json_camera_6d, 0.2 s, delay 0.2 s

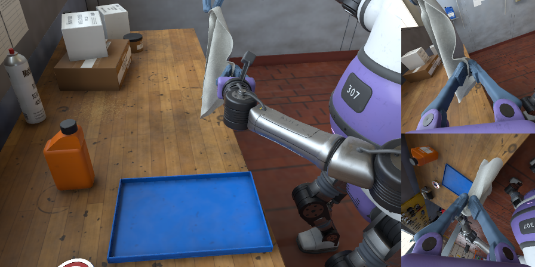R 28 -329 852, -19 96 23, 91 8 41, 2. L 86 -166 865, 1 -55 84, 100 3 1, 1. Camera 645, 0 -80 -60
{"right": {"position": [0.028, -0.329, 0.852], "rotation": [-0.369, -0.282, 0.886, 0.911, 0.080, 0.405], "gripper": 0.002}, "left": {"position": [0.086, -0.166, 0.865], "rotation": [0.027, -0.835, -0.549, 1.000, 0.027, 0.008], "gripper": 0.001}}

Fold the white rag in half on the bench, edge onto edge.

{"right": {"position": [0.051, -0.332, 0.888], "rotation": [-0.316, -0.329, 0.890, 0.931, 0.073, 0.358], "gripper": 0.002}, "left": {"position": [0.103, -0.175, 0.845], "rotation": [0.049, -0.958, -0.281, 0.998, 0.033, 0.062], "gripper": 0.000}}
